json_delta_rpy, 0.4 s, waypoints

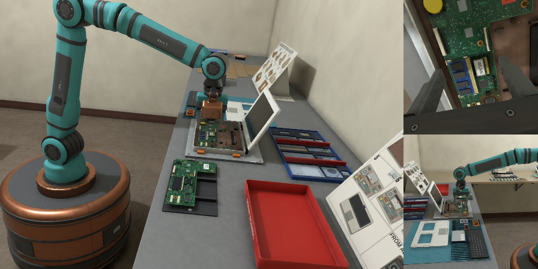R 423 550 38, 0 0 -100, 36 93 0, 73. Camera 1367 155 478, -84 33 -43, 32 94 9

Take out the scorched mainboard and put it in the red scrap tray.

{"arm": {"position": {"x": -0.5, "y": 0.4, "z": -24.8}, "grip": 0.71}}
